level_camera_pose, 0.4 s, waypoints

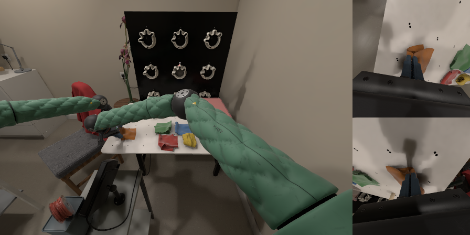R -364 601 596, 28 87 40, -93 34 -10, 2. L -392 585 682, 35 94 2, 92 -35 17, 4. Base. Head 2 36. Camera 636, 0 60 80, 100 -1 0
R409650399528587540407534490002 L402646420535594502592465517004 B500500500 E500500

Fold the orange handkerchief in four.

R409652399525587542408535483000 L399653420535594506590465527004
